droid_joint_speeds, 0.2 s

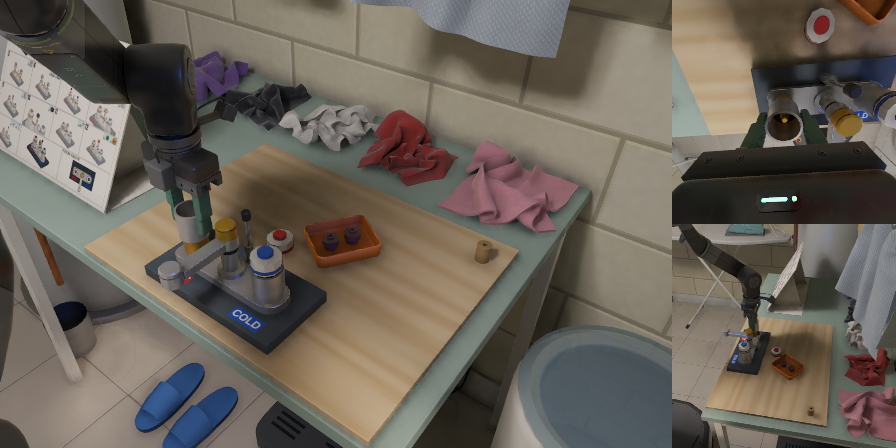R joints -44 47 84 0 48 40, 478 316 110, 0 0 -100, 7 -100 0, 47. Torso joints 484. Base. Camera 119 -284 619, 59 52 -61, 66 -75 1

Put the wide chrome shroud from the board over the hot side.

[0.00, 0.14, 0.02, 0.00, -0.16, 0.00, 0.65, 0.000, 0.000, 0.000, 0.00]
